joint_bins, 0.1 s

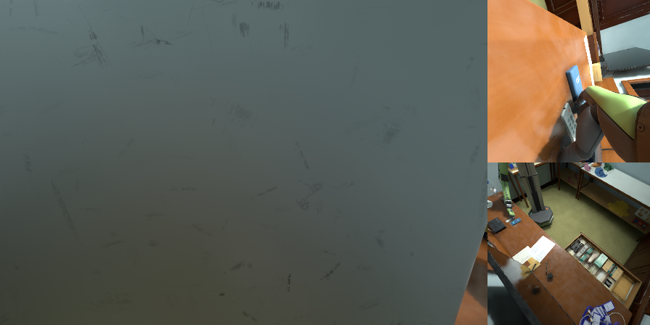R joints -5 28 57 -4 -19, 415 -484 721, 22 -61 -76, 94 33 0, 29, tips 16 16 107, 16 77 108, 6 44 74, -10 40 66. Torso joints 817. Base. Camera -274 -3 1226, 92 -5 -39, -5 -100 0

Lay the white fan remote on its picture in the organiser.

128 128 128 128 128 75 128 130 128 128 126 128 128 128 128 128 128 128 128 128 128 128
